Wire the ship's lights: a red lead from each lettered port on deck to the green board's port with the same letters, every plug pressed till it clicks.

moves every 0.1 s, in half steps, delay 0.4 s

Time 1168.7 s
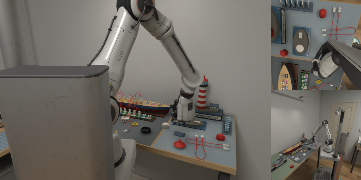C517 R552611494459555573541583461003t525549655i526584657m509562605r486557594l469555585e499477415

R532512475487490459500
R521512482490494477500
R515514483489498485500
R513510487489500487500
R511508489491498487500
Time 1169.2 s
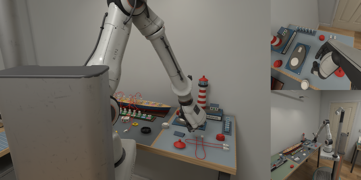C517 R567616480485576563583544467003t525549655i526584657m509562605r486557594l469555585e493474411

R511506489491496487500
R511506489491496487500
R511506489491496487500
R521512480486496481500
R532520471478494474500
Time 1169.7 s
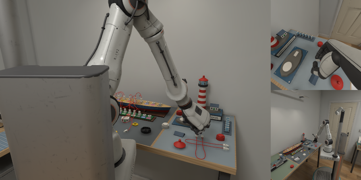C517 R572619475496583556591526468003t525549655i526584657m509562605r486557594l469555585e494474412

R532526471478494480500
R524526478487498489500
R513518487494502494500
R504506496498502498500
hold
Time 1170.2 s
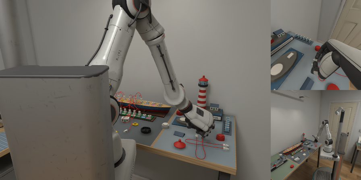C517 R578622470508590544595506470003t525549655i526584657m509562605r486557594l469555585e498476415

hold
R496514496
R495528490500500502500
R495530490
R495522492502498500500
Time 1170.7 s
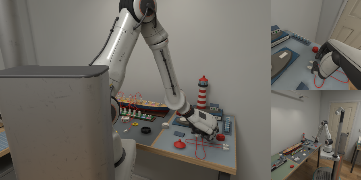C517 R582627466512592538596500471003t525549655i526584657m509562605r486557594l469555585e502479418

R498514500
R503506508500500500500
R503502516
R504500520t500499500
R503502518
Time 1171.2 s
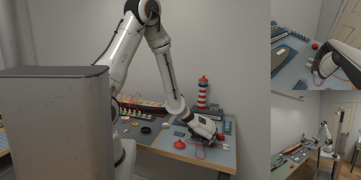C517 R581633465511592538596501472003t525549655i526584657m509562605r486557594l469555585e506481420

R503504514
Ri499501500
Rt499498501
hold
hold
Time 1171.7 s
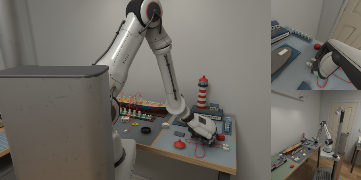C517 R583634468511592538596501472002t525549654i526584656m509562605r486557594l469555585e507483422

hold
R498500500
R498496500t500498502
R498496502t500498502
R498498504t500498501
R498502502
R498504500t500499500
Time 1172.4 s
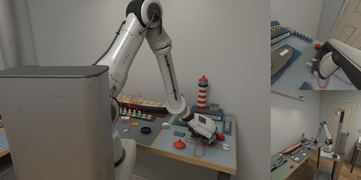C517 R583633469510592538596501471003t524549654i525585656m509562605r486557594l469555585e507483423

hold
hold
Rt500500501
hold
hold
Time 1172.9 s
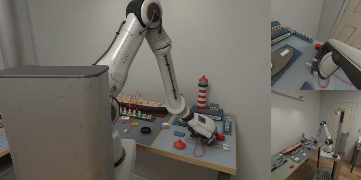C517 R583633470511592538596501472004t524548655i525585656m509562605r486557594l469555585e507483423

Rt499501500i500499500
Rt500504500i501495500
hold
Rt500504500i501495500
Rt500499500i500499500
Rt500502499i500497499m500500499r500500498l501501499
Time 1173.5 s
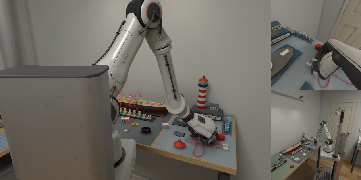C517 R583633470511592538596501472004t525548655i525585656m509562605r486557594l469555585e507483423

Rt500505498i500495497m500500495r500500496l501501496
Rt500506498i501494497r500500496
Rm500500495r500500496l501501496
Rm500500496r500500496l501501496
Rm500500496r500500496
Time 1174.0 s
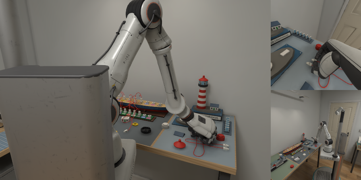C517 R583634470511592538596501472000t525551654i526580657m509562605r486557594l470555584e507483423

Rm500500496r500501496l500501497
Rm500500496r500501496l500501497
hold
Rt500504498i500496498m500500499r499500500l501499500
Rt499500500i500501500m500500506r500499506l500500504
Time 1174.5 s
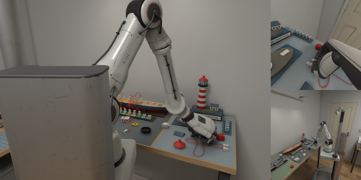C517 R583634470511592538596501472000t525552654i526580656m509562597r486557587l470557578e507483423

Rt499497500i499505500m500500505l500499505
Rt499496501i499506501m499500510
Ri499505500r500500503l500499502
Rt500497501m500499504r500500503l500500502
Rt500497501m500501502r500500503l500500502
